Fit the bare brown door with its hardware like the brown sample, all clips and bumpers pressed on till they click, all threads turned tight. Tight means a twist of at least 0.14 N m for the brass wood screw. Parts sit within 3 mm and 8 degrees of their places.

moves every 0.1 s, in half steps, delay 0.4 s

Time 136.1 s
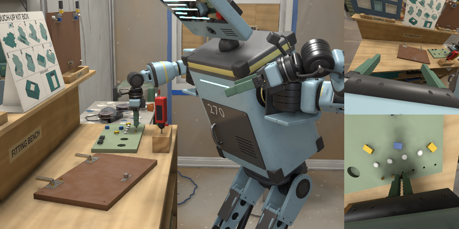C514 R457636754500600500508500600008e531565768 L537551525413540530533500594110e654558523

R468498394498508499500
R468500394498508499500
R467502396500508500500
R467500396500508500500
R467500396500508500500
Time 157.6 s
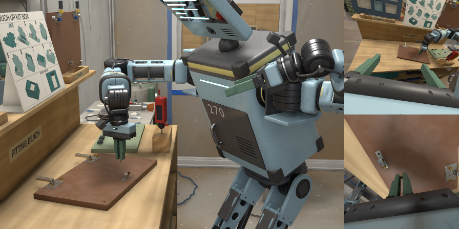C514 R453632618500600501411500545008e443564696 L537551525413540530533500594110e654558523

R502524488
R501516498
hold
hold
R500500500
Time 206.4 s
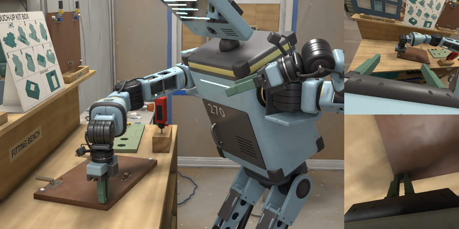C514 R446643559499600500533500594013e462577633 L537551525413540530533500594110e654558523

R500506500500500500507
R500504500500500500500
hold
R499500502
R499490502
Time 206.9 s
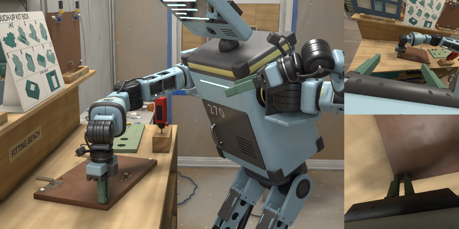C514 R446643559500600500534500594014e461577633 L537551525413540530533500594110e654558523

R500480500e496482501
R501482498
hold
hold
R500500500500500500497
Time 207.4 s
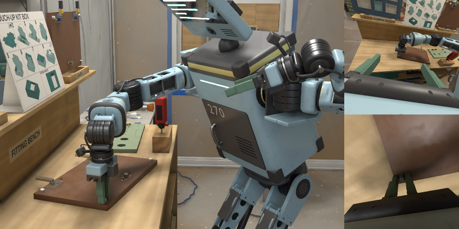C514 R446643559500600500534500594020e461577634 L537551525413540530533500594110e654558523

hold
R500500500500500500483
hold
hold
hold
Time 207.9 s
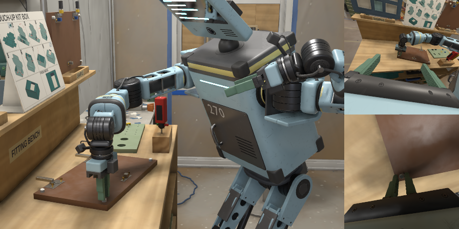C514 R447641559500600500534500594017e461575634 L537551525413540530533500594110e654558523

hold
R500508500
R500516500
R500522500
R500528500
R500530500
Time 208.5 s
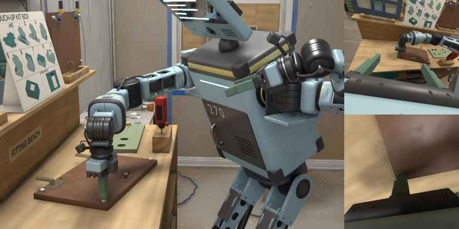C514 R446641559500600500534500594000e461575634 L537551525413540530533500594110e654558523

hold
hold
hold
R500518500
R500506500500500500510
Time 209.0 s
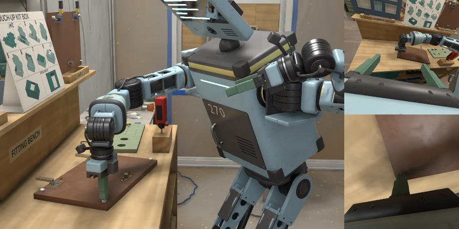C514 R447641559499600500534500594000e461575633 L537551525413540530533500594110e654558523

R500494500500500500509
R500482500
R500466500
R499460502
R499464502
R500472500
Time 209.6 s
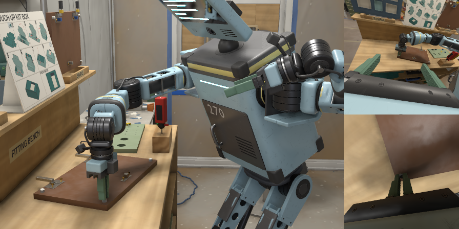C514 R446640559500600500534500594008e461575634 L536551524413540530533500594110e654559523

R501480498
R500488500
hold
R500500500
hold
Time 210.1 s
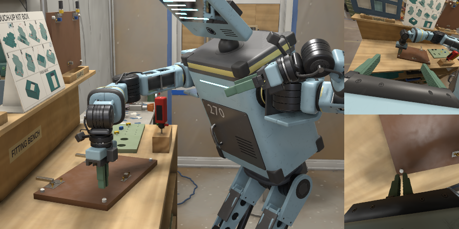C514 R446631559500600500534500594008e459571635 L537551525413540530533500594110e654558523

hold
R500492500e504500499 L502494501e502494501
R499474497499500502500e511506499 L504478501499500502500e504480501
R497452497e522506499 L503458503e504464499
R498444499499500502500e529500495 L503448503499500502500e504456495
R498446499e534488492 L502450501e504454495
R500460500e537484491 L500460500e504456495
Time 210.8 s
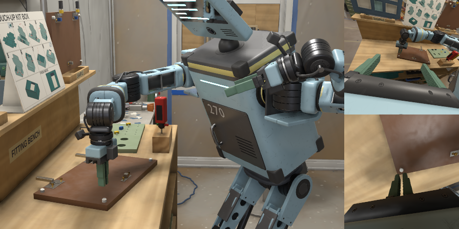C514 R447629559500600500534500594008e460570635 L537551525413540530533500594110e654558523

R500470500500500500500e539482490 L498468499e504458495
R500480500e549480485 L497474497e504456495
R502500501501500498500e558480479 L495490496501500496500e504456495
R504514501501500496500e539494484 L495506496e501472496
hold
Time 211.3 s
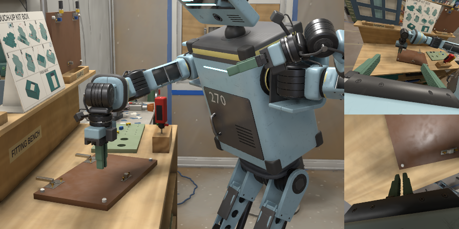C514 R446615558498600499534501594008e467568633 L538538525413538530533502594110e655547522

L498502499
hold
R500494500
B500501500
B501504499
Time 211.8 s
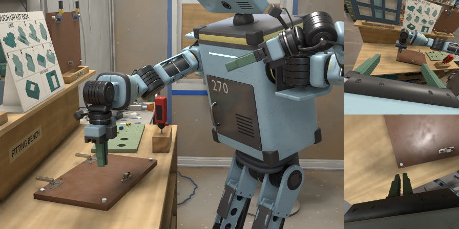C514 R447615559501600500534499594008e478565629 L536536524414540531533500594110e655539521

B502508498
B503512497
B503516496
B504520495
B505523494
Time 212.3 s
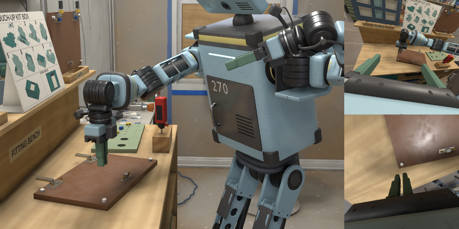C514 R447614559500600500534500594008e477565629 L537535524413540530533500594110e656539520

B506526493
B506529492
B507531491
B508533491
B508535491
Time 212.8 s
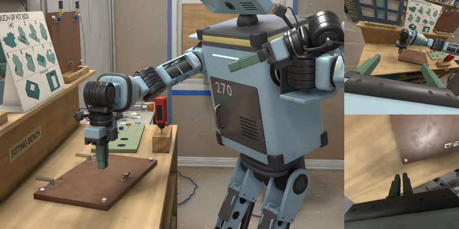C514 R448614551500600500535500594008e480565621 L538535516414540532535501594110e656539510

B508537490
B508537490
B508538490
B509538490
B509537490
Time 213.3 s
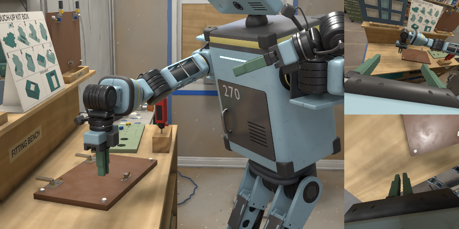C514 R450614538500600500538500592008e485565607 L539535499415540535538500593110e657539490

B508535490
B507534491
B507533491
B507530492
B506527493
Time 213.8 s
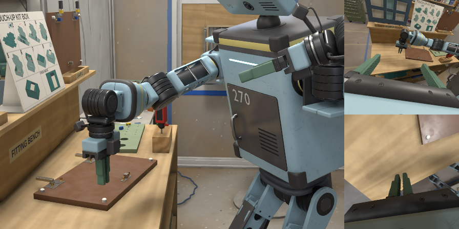C514 R453614522500600500542500591008e489565590 L539535480416540538542500591110e657539466

B505525493
B505522494
B504518495
B503514496
B502510497
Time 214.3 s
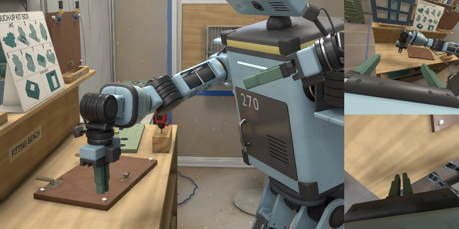C514 R454614509500600500545500589008e493565576 L539535464418540541544500590110e657539446

B501506499
hold
hold
hold
hold
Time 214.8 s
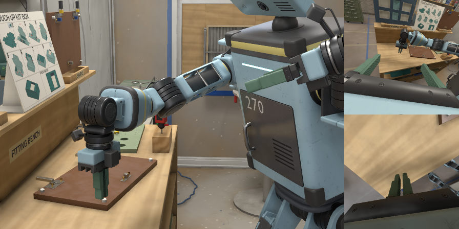C514 R455614502500600500547500589008e495565568 L539535456419540542546500589110e656539436

hold
R501500503
R504498518
R508496539500500500505
R512494559501498503500
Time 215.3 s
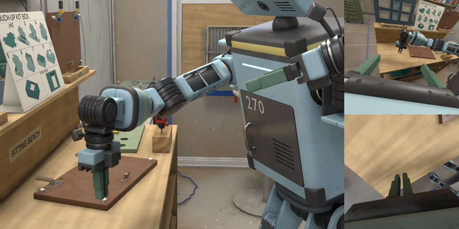C514 R455614502500600500547500589008e495565568 L539535456419540542546500589110e657539435

R517494575501498503508
R521492589501498503500e469540599
R523490601503496503504e461516616
R527490608503496503500e461494624
R528490611501496503503e466478626
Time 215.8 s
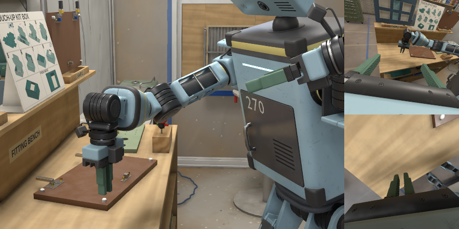C514 R457613509499600500546501589013e491572577 L539535455419540542546500589110e657539435

R526488610501496503500e473462624
R526490610504498501504e480452622
R526492610504498501500e490442619
R526490610502496501504e504452615
R526488610502496501500e517470611
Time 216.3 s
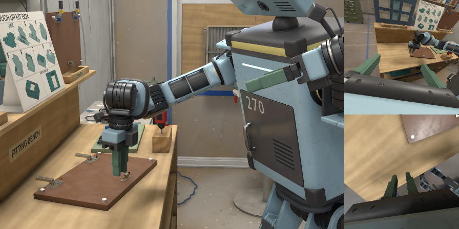C514 R463611536494600501543502590023e482575609 L539535455418540542546500589110e657539435

R526490610502498501503e528482606
R524488609503498503500
R525488608503496503504
R525490608501496503500
R524490609501498503503
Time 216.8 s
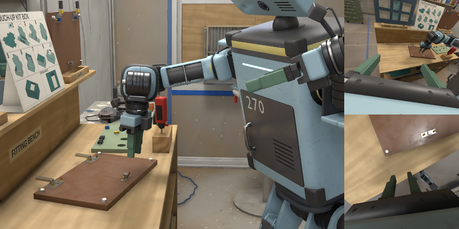C514 R471608567492600502540501592031e481564641 L539535455419540542546500589110e657539435

R524490609503498503500
R525490608503496503504
R525490608501496503500
R527488608501498503504
R527488608503498503500
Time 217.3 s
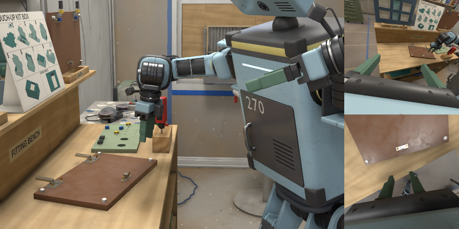C514 R478605597488599503538501593041e495558671 L539535455419540542546500589110e657539435

R523490607503498503503
R523490609501498503500e640442543
R524490609501496503504
R527488608503496505500
R529488609503498505503
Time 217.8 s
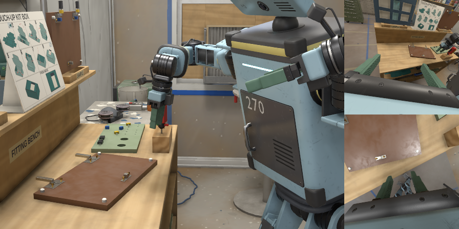C514 R485602626485599505535501594049e525544694 L539535455418540542546500589110e657539435

R525488608501498503500e620468489
R525490608501496503504e605482482
R525490608503496505500e592486478
R523488607e579490478
R521490594503498503500e557496481
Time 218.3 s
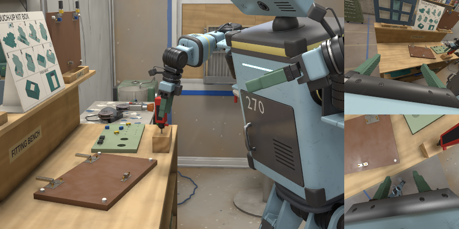C514 R493599656481598506532501595059e562529700 L539535455418540542546500589110e657539435

R517494575501498503503e541500486
R511494556501498503500e526502492
R510496539502498501500e516502495
R507498523
R501498509
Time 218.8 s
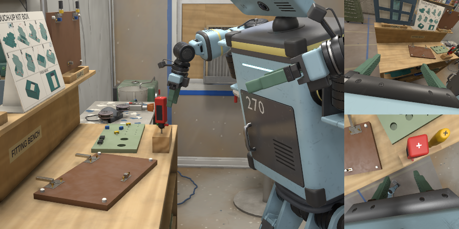C514 R500596685477597507529500596063e586525694 L539535455419540542546500589110e656539435

R499500502
hold
R500500500
hold
hold
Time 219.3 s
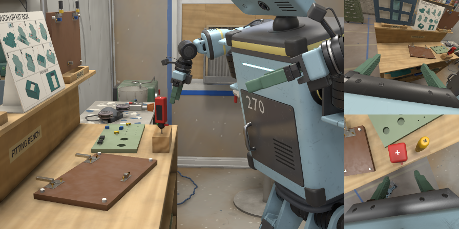C514 R502595694476597507528500596066e590526693 L539535455418540542546500589110e657539435

R497500501
R488506504
R475514511
R461522516500502500500
R451524520
R455518514
R467510510
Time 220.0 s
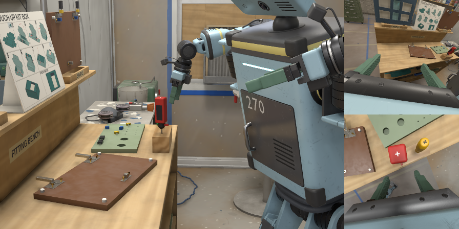C514 R501596695476597507528500596066e589526693 L539535455418540542546500589110e657539435

R481506506
R489504503
hold
R497500501
R500500500500500500460
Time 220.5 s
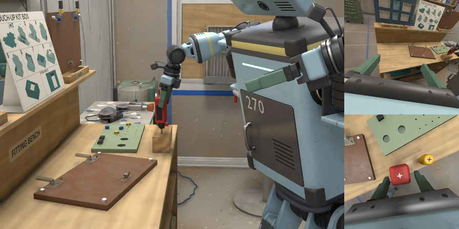C514 R490601699477597507529500596066e578528697 L539535455419540542546500589110e657539435

R500500500500500500460
R500500500500500500460
R500500500500500500460
R500500500500500500490
R500500500500500500490
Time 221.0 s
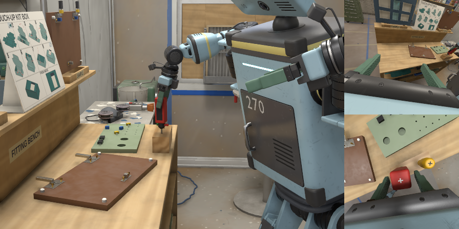C514 R489601699476597507529500596063e576528698 L539535455418540542546500589110e657539435

R500500500500500500490
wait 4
R500494500
R501486498502500501500
R503470497503500503500e512500496
R503458497503500503500
R503446499
R501438498
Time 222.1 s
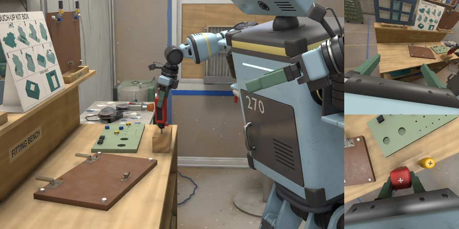C514 R489601699476597507529500596043e576528698 L539535455419540542546500589110e657539435

R500436500
R500438500
R500446500e503496499
R497460497
R489482477
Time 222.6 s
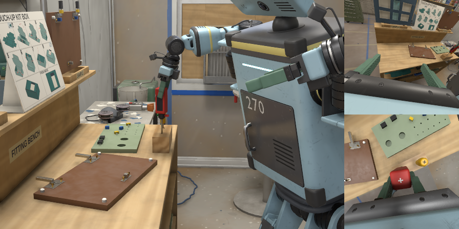C514 R489589699475596509529499596043e579526697 L539535455418540542546500589110e657539435

R479500451
R466510425
R459512408500502500500
R457514401e424510513
R457514401500502500500
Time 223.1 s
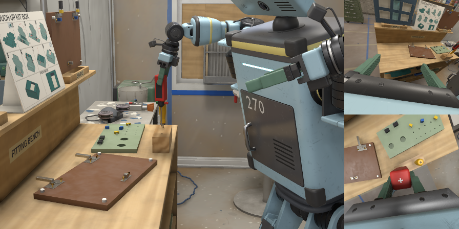C514 R488577697475596509529499596043e579524696 L539535455418540542546501589110e657539435

R455514401
R458514399
R460512400
R464512399500502500500
R469512397
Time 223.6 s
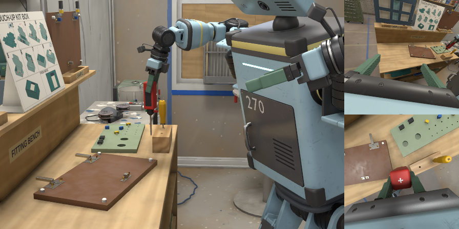C514 R477581673475596510531498595043e561526699 L539535455418540542546501589110e657539435

R472512394
R477514393499502502500
R482514395
R485512400
R486510409e419546433
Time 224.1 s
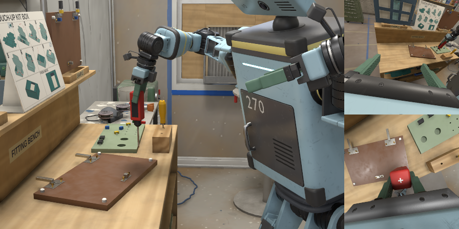C514 R466585645476597510532498595043e531537696 L539535455419540542546500589110e657539435

R489510431
R494508456
R499508478
R501510492
R501506498
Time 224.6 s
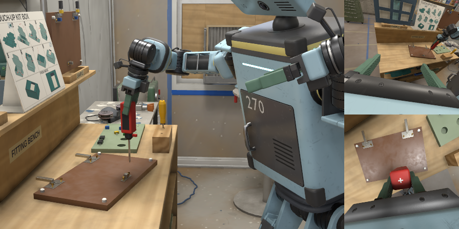C514 R461589617476596510533498594043e504555680 L539535455419540542546500589110e657539435

hold
hold
R500498500500502500500
hold
R500498500500500500500
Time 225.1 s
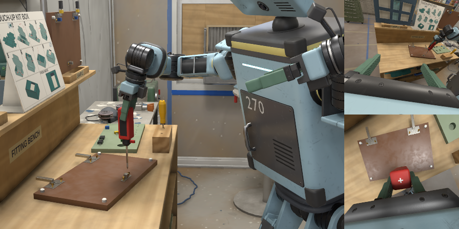C514 R460592611475596510533498594043e499558675 L539535455418540542546500589110e657539435

hold
hold
R506498496
R508500494
R506500496
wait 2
